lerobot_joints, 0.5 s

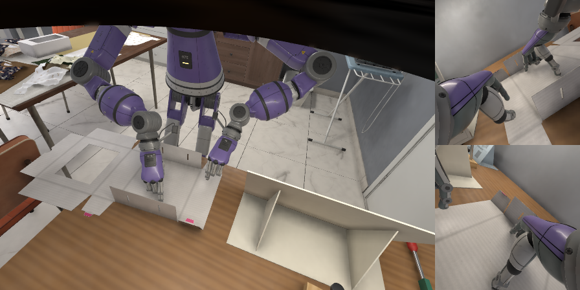R joints 63 19 -80 89 21 -58 60, 466 59 10, -4 9 -100, 93 35 -1, 74, tips 15 -13 122, 15 108 123, 6 43 75, -10 40 66. L joints 54 70 -86 123 -11 -42 94, 385 205 44, 18 -15 -97, -97 13 -20, 14, tips 15 -27 124, 15 -68 125, 6 -43 74, -10 -40 66. Torso joints 492. Base. Camera 874 281 607, -75 -10 -66, -21 97 10
{"right_j1.pos": 63.2, "right_j2.pos": 18.8, "right_j3.pos": -80.1, "right_j4.pos": 89.3, "right_j5.pos": 20.6, "right_j6.pos": -57.5, "right_j7.pos": 59.8, "right_grip.pos": 77, "right_thumb_x.pos": 14.5, "right_thumb_y.pos": -13.5, "right_thumb_z.pos": 121.6, "right_index_x.pos": 15.3, "right_index_y.pos": 107.6, "right_index_z.pos": 122.9, "right_middle_x.pos": 5.8, "right_middle_y.pos": 43.5, "right_middle_z.pos": 74.7, "right_ring_x.pos": -10.2, "right_ring_y.pos": 39.9, "right_ring_z.pos": 66.4, "left_j1.pos": 53.9, "left_j2.pos": 69.8, "left_j3.pos": -85.7, "left_j4.pos": 123.3, "left_j5.pos": -10.6, "left_j6.pos": -42.4, "left_j7.pos": 94.1, "left_grip.pos": 14, "left_thumb_x.pos": 14.8, "left_thumb_y.pos": -26.6, "left_thumb_z.pos": 124.4, "left_index_x.pos": 15.5, "left_index_y.pos": -67.8, "left_index_z.pos": 125.5, "left_middle_x.pos": 6.4, "left_middle_y.pos": -43.2, "left_middle_z.pos": 74.2, "left_ring_x.pos": -9.8, "left_ring_y.pos": -40.5, "left_ring_z.pos": 65.9, "t1.pos": 492.1, "forward.pos": 0.0, "left.pos": 0.0, "turn_left.pos": 0.0}

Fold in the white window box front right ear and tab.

{"right_j1.pos": 61.7, "right_j2.pos": 18.7, "right_j3.pos": -80.6, "right_j4.pos": 87.9, "right_j5.pos": 18.2, "right_j6.pos": -55.6, "right_j7.pos": 60.8, "right_grip.pos": 61, "right_thumb_x.pos": 19.3, "right_thumb_y.pos": -8.2, "right_thumb_z.pos": 123.3, "right_index_x.pos": 15.5, "right_index_y.pos": 110.5, "right_index_z.pos": 120.9, "right_middle_x.pos": 5.8, "right_middle_y.pos": 43.5, "right_middle_z.pos": 74.6, "right_ring_x.pos": -10.2, "right_ring_y.pos": 39.9, "right_ring_z.pos": 66.3, "left_j1.pos": 45.0, "left_j2.pos": 78.7, "left_j3.pos": -84.3, "left_j4.pos": 127.9, "left_j5.pos": -20.5, "left_j6.pos": -38.7, "left_j7.pos": 107.9, "left_grip.pos": 14, "left_thumb_x.pos": 14.6, "left_thumb_y.pos": -27.4, "left_thumb_z.pos": 124.2, "left_index_x.pos": 15.4, "left_index_y.pos": -67.6, "left_index_z.pos": 125.5, "left_middle_x.pos": 6.3, "left_middle_y.pos": -42.7, "left_middle_z.pos": 74.0, "left_ring_x.pos": -9.8, "left_ring_y.pos": -40.5, "left_ring_z.pos": 65.9, "t1.pos": 491.3, "forward.pos": 0.2, "left.pos": 0.0, "turn_left.pos": 0.0}
